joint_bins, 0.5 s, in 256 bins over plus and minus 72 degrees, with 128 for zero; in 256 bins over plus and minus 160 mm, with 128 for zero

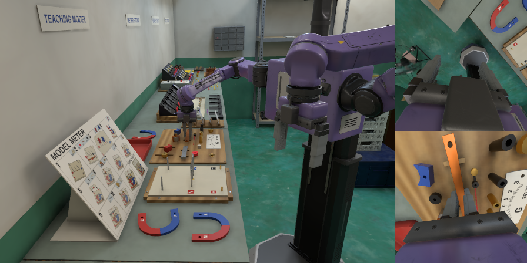R joints 87 110 74 116 -72 -87 -25, 320 -515 21, 0 0 -100, -85 53 0, 17. L joints 161 49 26 105 -22 -98 59, 464 315 277, 0 0 -100, 0 -100 0, 94. Torso joints 727. Base. Camera 947 730 558, -45 -82 -35, -87 49 -2

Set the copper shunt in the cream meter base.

130 131 144 137 144 106 142 1 128 128 128 128 128 128 128 255 128 128 128 128
